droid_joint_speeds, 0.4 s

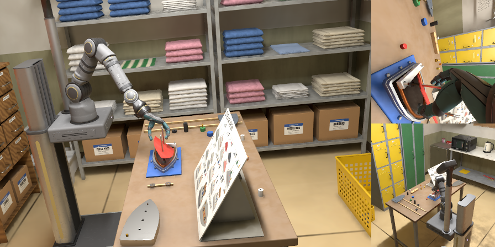R joints 22 29 -19 112 -46 -11 3, 459 -330 97, 0 -54 -84, 100 -1 0, 54, tips 13 6 104, 18 73 106, 4 73 105. Torso joints 577. Base. Camera 588 -1821 728, 0 93 -36, 100 -3 -9

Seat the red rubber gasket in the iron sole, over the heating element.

[-0.07, 0.01, -0.07, 0.01, 0.07, -0.01, -0.05, 0.37, 0.000, 0.009, 0.000, 0.000, -0.006, 0.000, 0.000, -0.007, 0.000, 0.000, 0.000, 0.000, 0.000]
